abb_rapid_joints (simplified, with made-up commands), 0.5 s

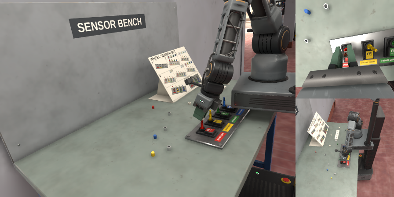R joints -70 33 122 -53 30 125, 267 341 88, 40 -6 -91, -14 -99 0, 17. Torso joints 545. Base. Camera 34 1015 435, 54 -77 -34, -84 -53 -13
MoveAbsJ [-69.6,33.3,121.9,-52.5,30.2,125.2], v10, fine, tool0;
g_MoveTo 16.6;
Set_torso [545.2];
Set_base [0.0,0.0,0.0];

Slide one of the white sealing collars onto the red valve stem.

MoveAbsJ [-69.5,35.3,121.7,-55.0,29.2,128.0], v30, fine, tool0;
g_MoveTo 0.3;
